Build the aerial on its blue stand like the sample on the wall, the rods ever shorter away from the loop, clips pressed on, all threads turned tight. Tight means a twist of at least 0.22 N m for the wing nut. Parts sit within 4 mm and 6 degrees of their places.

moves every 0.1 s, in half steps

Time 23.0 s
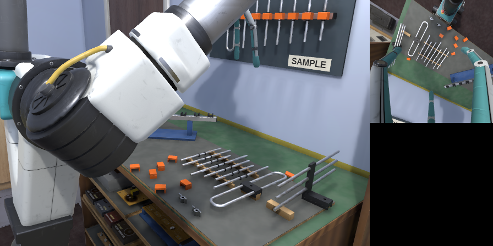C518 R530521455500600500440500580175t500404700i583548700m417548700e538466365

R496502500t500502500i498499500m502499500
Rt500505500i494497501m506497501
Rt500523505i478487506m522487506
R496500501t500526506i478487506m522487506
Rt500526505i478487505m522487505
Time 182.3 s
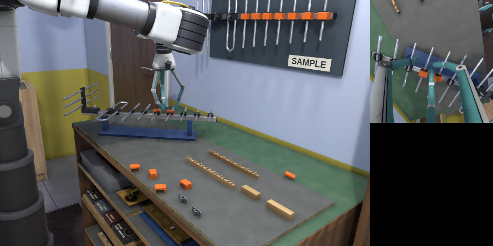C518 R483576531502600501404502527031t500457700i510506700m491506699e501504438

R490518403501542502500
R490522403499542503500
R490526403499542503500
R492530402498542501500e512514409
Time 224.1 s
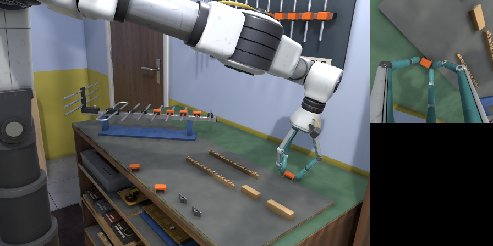C518 R579604457480597513419477554030t500458700i509505700m490505699e527507388

hold
hold
hold
Rt500513500i494496498m507497499
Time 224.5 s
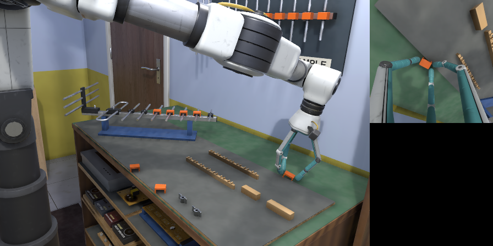C518 R579605457481597513419477554030t500458700i509505700m490505699e527508388

Rt500516500
hold
Rt500516499i494495498m506495498
Rt500520497i491492496m508491496
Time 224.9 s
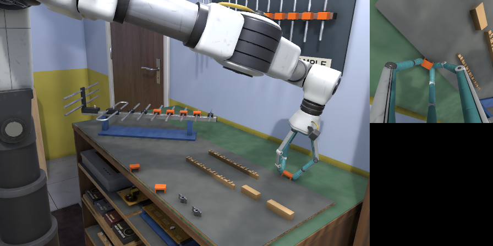C518 R579605457481597513419477554020t500468701i506506699m495506700e527508388

Rt500522495i488488494m511487494
Rt500524494i485483492m512482492
Ri485480491m513479491
Ri486478490m513477490
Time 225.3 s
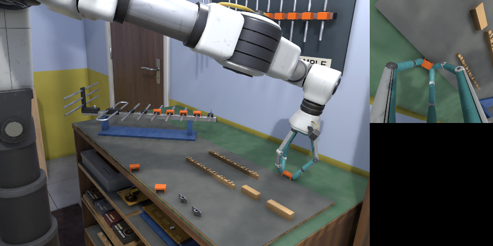C518 R579605457481597513419477554018t500468701i504506699m494505699e527508388

hold
hold
R500476500499496498500
R504452500499492496500
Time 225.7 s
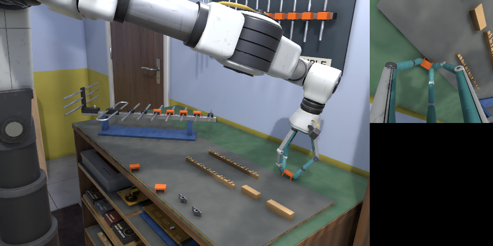C518 R579603457481597513418477553018t500467701i504504699m494504699e527507388

R507426512498482490500
R505418524496472484500e511454506
R506412536495464481500
R505414539493462481500
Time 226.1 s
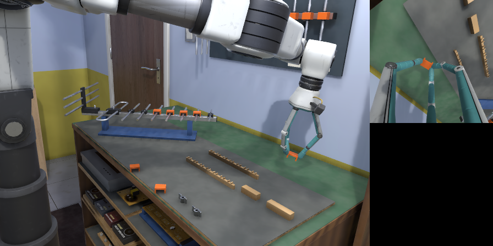C518 R582588461488599508408486538018t500467701i504504699m494504699e529500387

R505416541493460481500
R505418539491460482500
R502428533492466484500
R502444527493474488500
